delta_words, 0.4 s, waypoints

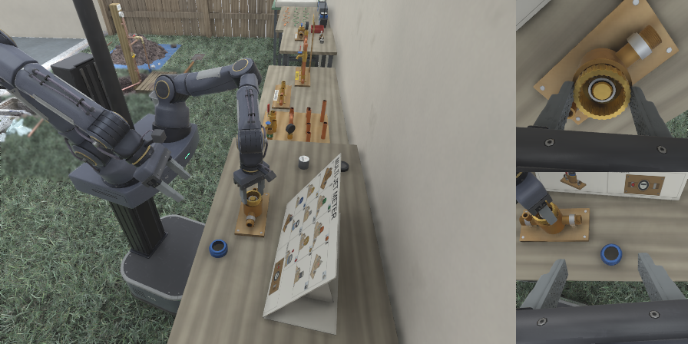R -212 557 587, 62 79 -3, -4 0 -100, 74. L -27 730 719, 0 100 0, -80 0 -60, 58. Base. Camera 1673, -1 66 76, 100 1 0

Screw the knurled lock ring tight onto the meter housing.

R right 0 tipaway 0 L down 1 cw 19 open 15 B500500500
